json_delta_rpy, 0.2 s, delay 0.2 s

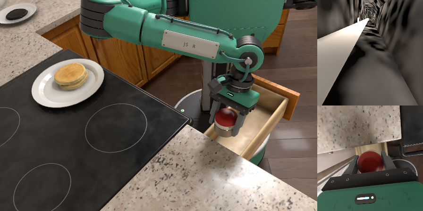R 573 -84 179, 26 -23 -94, -65 -76 1, 61. L 647 250 354, 0 0 -100, 0 -100 0, 110. Camera 1059 -183 788, -68 -10 -73, -4 99 -10

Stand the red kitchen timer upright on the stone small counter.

{"right": {"position": {"x": 35.6, "y": -27.7, "z": -3.1}, "grip": 0.46}, "left": {"position": {"x": 0.4, "y": -0.4, "z": -0.1}}}
